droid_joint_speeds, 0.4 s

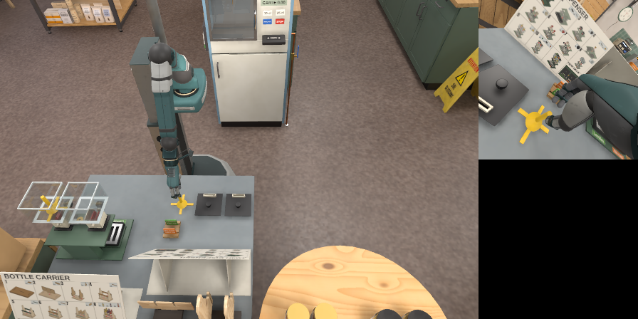R joints 90 38 117 -12 1, 72 -537 876, 1 0 -100, -1 -100 0, 29, tips 15 25 125, 24 69 125, 6 68 125. Torso joints 664. Base. Camera 437 -1352 2067, -6 64 -76, 100 3 -5

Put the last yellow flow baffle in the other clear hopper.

[0.02, 0.11, -0.03, -0.08, -0.02, 0.70, 0.000, 0.000, 0.000, 0.000, 0.000, 0.000, 0.000, 0.000, 0.000, 0.000, 0.000, 0.000, 0.000]
